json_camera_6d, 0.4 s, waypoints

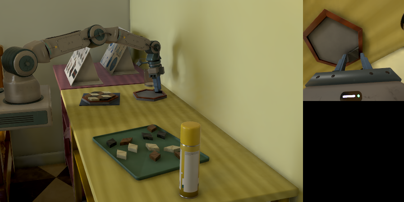R 35 -69 2095, 14 96 26, 28 -29 92, 42. Base. Camera 592, 0 -95 -30
{"arm": {"position": [0.035, -0.069, 2.095], "rotation": [-0.951, 0.052, 0.305, 0.278, -0.288, 0.916], "gripper": 0.042}, "base": [0.000, 0.000, 0.000]}

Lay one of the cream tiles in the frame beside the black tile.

{"arm": {"position": [0.034, -0.077, 2.090], "rotation": [-0.950, 0.050, 0.308, 0.281, -0.297, 0.913], "gripper": 0.047}, "base": [0.000, 0.000, -0.001]}
